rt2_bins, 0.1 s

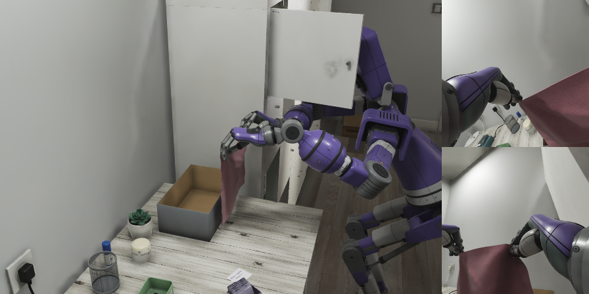R 569 357 306, 46 85 -25, 64 -11 76, 0, tips 14 42 125, 22 49 125, 5 49 126, -13 47 122. L 567 583 316, 59 16 -79, -76 -21 -61, 0, tips 13 -52 123, 23 -51 126, 4 -48 126, -13 -46 122. Camera 165 1802 947, 29 -86 -43, -95 -32 -1

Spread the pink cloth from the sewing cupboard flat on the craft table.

0 128 128 128 128 128 128 255 128 128 128 128 128 128 128 128 128 128 128 128 128 128 128 128 128 128 255 128 128 128 128 128 128 128 128 128 128 128 128
